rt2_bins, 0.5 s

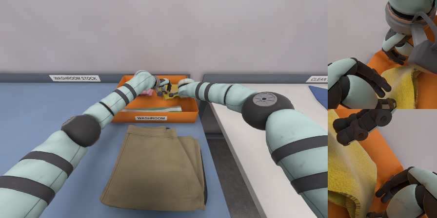R 817 -128 828, 34 -18 -92, 93 -8 36, 26, tips 13 20 105, 18 59 105, 3 59 106. L 781 -20 864, 27 -23 -94, -72 60 -35, 12, tips 12 -27 104, 18 -52 106, 3 -52 105. Base. Head 0 26. Camera 244 1 1227, 73 0 -69, 0 -100 0

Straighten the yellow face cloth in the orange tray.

0 128 128 128 128 128 128 157 128 127 128 128 128 128 128 128 128 139 117 119 125 124 121 217 128 128 128 128 128 128 128 128 128 128 128 128 128 128
